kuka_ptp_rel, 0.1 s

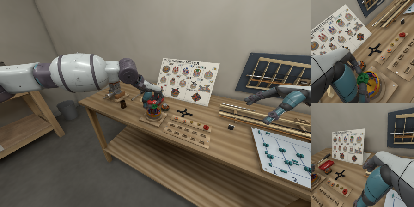R joints -25 123 58 104 129 -30 26, 773 -146 177, -18 65 -74, 97 26 -1, 119, tips 21 -14 152, 30 130 154, 6 130 155. L joints 139 72 -102 117 76 -55 30, 716 306 80, 1 -1 -100, -94 35 -2, 18, tips 25 -31 134, 25 -84 136, 9 -55 81. Torso joints 291. Base. Head 29 32. Camera 253 43 436, 74 40 -54, 48 -88 0

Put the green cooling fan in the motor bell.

L: GRIP(2.7)
